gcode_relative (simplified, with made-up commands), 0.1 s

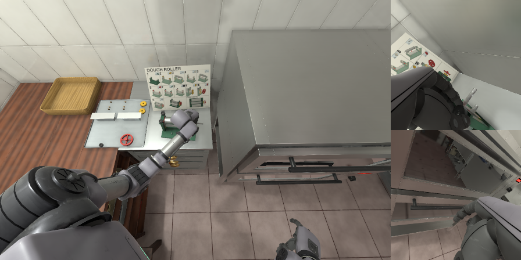R 390 -290 218, 0 0 -100, 100 0 0, 62, tips 15 -6 124, 25 99 125, 5 44 74, -11 40 66, -27 37 59. L 525 358 144, -1 0 -100, -95 -30 1, 14, tips 22 -31 124, 22 -62 126, 5 -59 124, -11 -40 59, -27 -38 55. Base. Head 43 63. Camera 206 43 939, 33 31 -89, 68 -73 0

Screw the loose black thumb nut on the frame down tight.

T1 G91 G1 X0.0 Y0.0 Z0.0 A0.0 B0.0 C0.0 S62.5
T2 G91 G1 X-0.6 Y-0.1 Z0.4 A0.0 B-0.1 C-5.4 S0.4
T2 M100 (thumb) -1.7 -0.3 0.1
T2 M100 (middle) 0.0 -0.3 1.3
